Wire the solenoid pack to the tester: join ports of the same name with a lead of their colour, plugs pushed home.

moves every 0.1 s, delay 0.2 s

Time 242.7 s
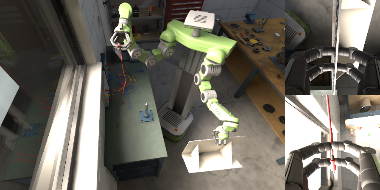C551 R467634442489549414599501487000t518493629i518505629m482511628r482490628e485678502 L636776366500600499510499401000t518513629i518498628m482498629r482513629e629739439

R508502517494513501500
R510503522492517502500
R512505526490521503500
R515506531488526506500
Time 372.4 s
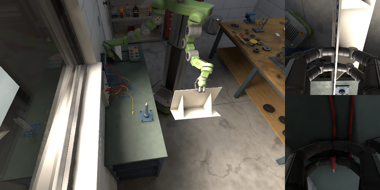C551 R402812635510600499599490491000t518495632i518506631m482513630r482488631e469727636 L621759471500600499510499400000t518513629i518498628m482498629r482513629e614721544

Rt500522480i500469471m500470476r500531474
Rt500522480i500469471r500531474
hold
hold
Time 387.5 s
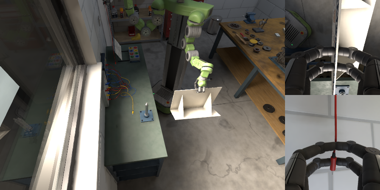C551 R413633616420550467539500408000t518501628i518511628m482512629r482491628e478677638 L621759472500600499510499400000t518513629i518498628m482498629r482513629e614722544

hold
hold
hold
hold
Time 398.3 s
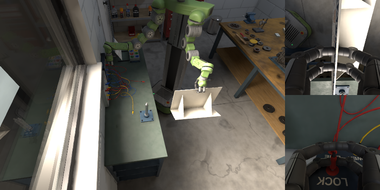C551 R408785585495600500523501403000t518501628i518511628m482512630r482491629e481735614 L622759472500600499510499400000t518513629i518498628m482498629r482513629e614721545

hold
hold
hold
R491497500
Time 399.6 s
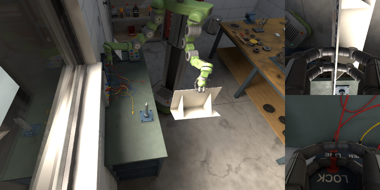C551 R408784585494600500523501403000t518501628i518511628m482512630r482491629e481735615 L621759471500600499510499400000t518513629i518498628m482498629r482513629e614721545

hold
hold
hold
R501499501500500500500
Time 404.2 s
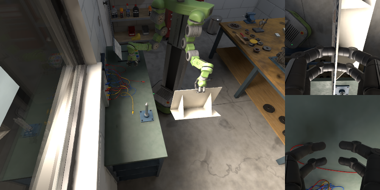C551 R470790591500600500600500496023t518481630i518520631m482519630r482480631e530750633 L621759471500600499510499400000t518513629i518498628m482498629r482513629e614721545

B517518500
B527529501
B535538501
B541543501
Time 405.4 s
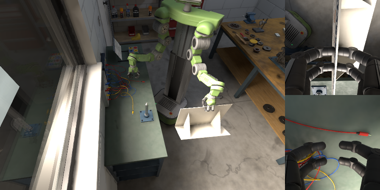C551 R475790544500600500600500496023t518481630i518520631m482519630r482480631e536750587 L627760425500600500510500401000t518513629i518498628m482498629r482513629e619721499

hold
hold
hold
hold
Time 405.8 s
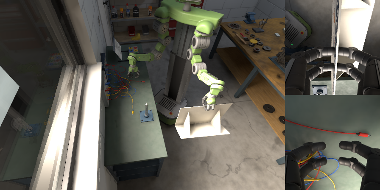C551 R475790546500600500600500497023t518481630i518520631m482519630r482480631e535750588 L627759427500600499510499401000t518513629i518498628m482498629r482513629e619721499

hold
hold
hold
hold
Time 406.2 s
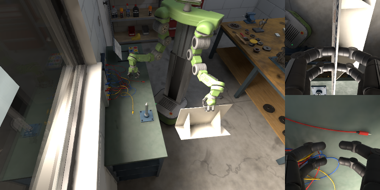C551 R475790544500600500600500497023t518481630i518520631m482519630r482480631e535750587 L627760425500600499510499401000t518513629i518498628m482498629r482513629e619721499

R500498501 L500497501
R500492500e499493500 L500491500e500492499
R500484500e500484500 L500483501e500484500
R500476501e500477500 L500474501e500476500
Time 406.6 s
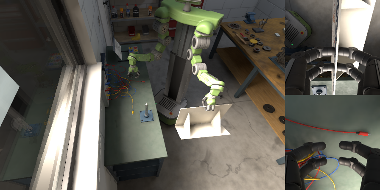C551 R475789545500600500600500496023t518481630i518520631m482519630r482480631e535749587 L627758426500600500510500401000t518513629i518498628m482498629r482513629e619720499

R500472502e499475500 L500470502e500473499
R500472502e499475499 L500470502e500473499
R500475502e499475500 L500473502e500475499
R500476501e500476500 L500475502e500476499
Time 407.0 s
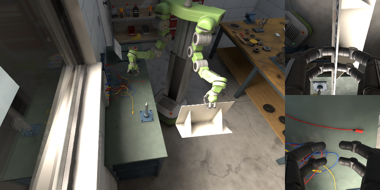C551 R475778545500600500600500497023t518481630i518520631m482519630r482480631e535739587 L627747426500600499510499401000t518513629i518498628m482498629r482513629e619710499

R500479501e500478500 L500478501e500478500
R500485501e501482500 L500484501e500484500
hold
hold
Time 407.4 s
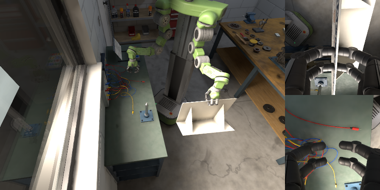C551 R475770545500600500600500497023t518481630i518520631m482519630r482480631e535730587 L627739426500600499510499401000t518513629i518498628m482498629r482513629e619701499

hold
hold
hold
R503501501500496500500
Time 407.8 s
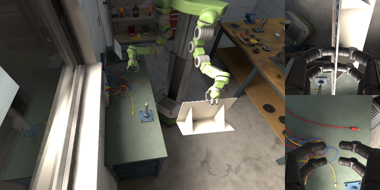C551 R475770545500600500600500497023t518481630i518520631m482519630r482480631e535730587 L627739426500600499510499401000t518513629i518498628m482498629r482513629e619701499

R506504502500492500500
R511509502500485500500
R516513502500478500500
R522517503500470500500
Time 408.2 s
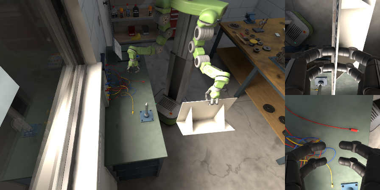C551 R477772545500600500600500508023t518481630i518520631m482519630r482480631e537730589 L627739426500600499510499401000t518513629i518498628m482498629r482513629e619701499

R524519503499465500500
R526522503499463500500
R527522503500462500500
R527522503500462500500
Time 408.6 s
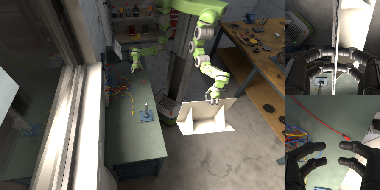C551 R487780545500600500585500552023t518481630i518520631m482519630r482480631e544731594 L627739426500600499510499401000t518513629i518498628m482498629r482513629e619701499

R526521503499464500500
R523519503499468500500
R519515502499473500500
R513510502500481500500
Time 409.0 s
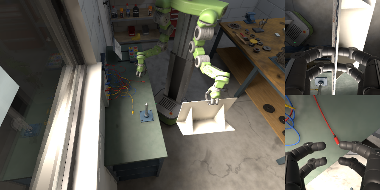C551 R498789546500600500549500587023t518481630i518520631m482519630r482480631e551731602 L627739426500600499510499401000t518513629i518498628m482498629r482513629e619701499

R509507502500488500500
hold
hold
hold
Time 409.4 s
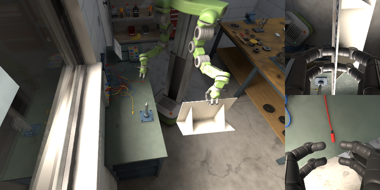C551 R502792546500600501530500595023t518481630i518520631m482519630r482480631e552731604 L627739426500600499510499401000t518513629i518498628m482498629r482513629e619701499

hold
hold
R499500501
hold
hold
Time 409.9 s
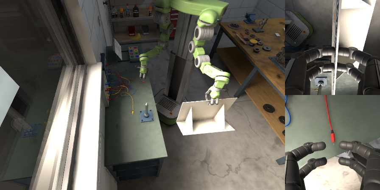C551 R502792546500600500530500595023t518481630i518520631m482519630r482480631e552731604 L627739426500600499510499401000t518513629i518498628m482498629r482513629e619701499

hold
R497505503500498500500
R494512504499497500500
R489522505499495500500
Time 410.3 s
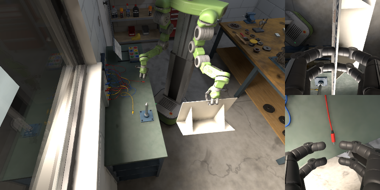C551 R501793546500600500530500596023t518481630i518520631m482519630r482480631e552731604 L627739426500600499510499401000t518513629i518498628m482498629r482513629e619701499

R486530506500494500500
R487532506500495500500
R490529505499496500500
R495523504
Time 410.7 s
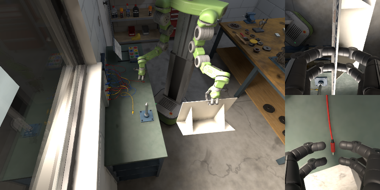C551 R496804548501600500523500597023t518481630i518520631m482519630r482480631e551733601 L627739426500600499510499401000t518513629i518498628m482498629r482513629e619701499

R498518502
R500513501
R500509501
R500505501
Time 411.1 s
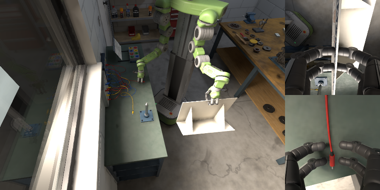C551 R495812549501600500521500598023t518481630i518520631m482519630r482480631e550735600 L627739426500600499510499401000t518513629i518498628m482498629r482513629e619701499

R500503501i500499500
hold
hold
Rt500502500i500498500m500498500r500503500
Rt500504500i500495500m500496500r500505500
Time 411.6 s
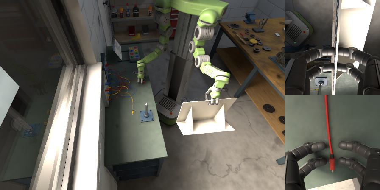C551 R495813548500600499521501598022t518481630i518519630m482519630r482481630e550735600 L627739426500600499510499401000t518513629i518498628m482498629r482513629e619701499

Rt500504500
R500502502t500503501i500496501m500496501r500504501
Rt500503501i500496501m500496501r500504501
Ri500496501m500496501r500504501
Rt500503500i500496500m500495500r500505500
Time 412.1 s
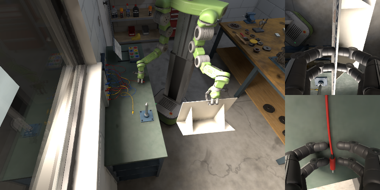C551 R494813548500600499521501598013t518485630i518514630m482515630r482486630e550735600 L627739426500600499510499401000t518513629i518498628m482498629r482513629e619701499

Rt500504500i500495500m500501500r500499500
Rt500504500i500495500m500501500r500499500
Rt500504500i500495500
Rt500504500i500496500
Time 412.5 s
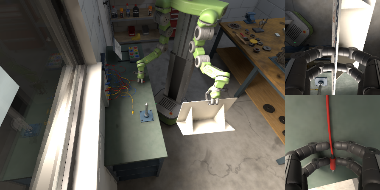C551 R494813548500600499521501598003t518490630i518509630m482513630r482488630e550735600 L627739426500600499510499401000t518513629i518498628m482498629r482513629e619701499

Ri500495500
Rt500499500i500499500
Rt500507495i500487492m500487493r500513493
Rt500516488i500476481m500476483r500525482
